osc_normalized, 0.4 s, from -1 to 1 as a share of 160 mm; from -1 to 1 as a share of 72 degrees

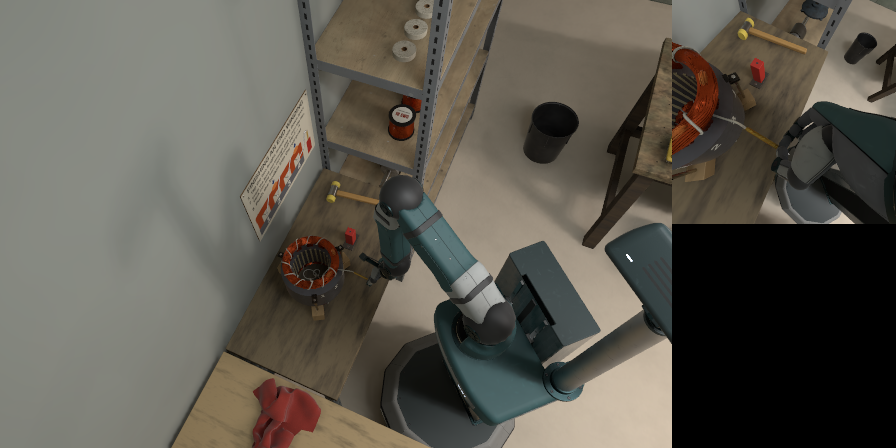R 218 -334 937, 59 10 -80, -62 -58 -53, 0, tips 18 38 106, 19 51 108, 7 45 63. Base. Camera 443 246 2517, -11 -46 -88, -94 35 -6

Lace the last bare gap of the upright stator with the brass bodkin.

[0.055, -0.065, 0.731, 0.032, 0.089, 0.291, 1.00, 0.000, 0.000, 0.000, 0.000, 0.000, 0.000, 0.000, 0.000, 0.000, 0.000, 0.000, 0.000]
